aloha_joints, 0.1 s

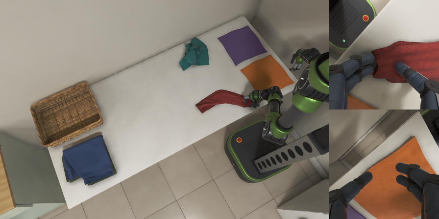R joints -2 -19 105 -26 -53 -137, 393 -246 102, 0 0 -100, -86 51 0, 39, tips 0 -28 145, 12 27 147, -12 27 147. L joints -45 -20 89 -48 -75 -76, 296 132 19, 7 6 -100, 72 69 9, 35, tips 0 27 145, 12 -24 145, -12 -25 146. Torso joints 814. Base. Camera -62 893 1560, 34 -12 -93, -41 -91 -3
[-0.790, -0.352, 1.559, -0.830, -1.303, -1.319, 0.28, 0.000, 0.027, 0.145, 0.012, -0.024, 0.145, -0.012, -0.025, 0.146, -0.043, -0.332, 1.826, -0.454, -0.933, -2.392, 0.31, 0.000, -0.028, 0.145, 0.012, 0.027, 0.147, -0.012, 0.027, 0.147, 0.814, 0.000, 0.000, 0.000]

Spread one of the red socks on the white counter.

[-0.792, -0.350, 1.549, -0.834, -1.300, -1.312, 0.28, 0.000, 0.025, 0.145, 0.012, -0.025, 0.147, -0.012, -0.024, 0.147, -0.042, -0.331, 1.826, -0.453, -0.933, -2.393, 0.31, 0.000, -0.029, 0.145, 0.012, 0.027, 0.147, -0.012, 0.028, 0.147, 0.814, 0.000, 0.000, 0.000]
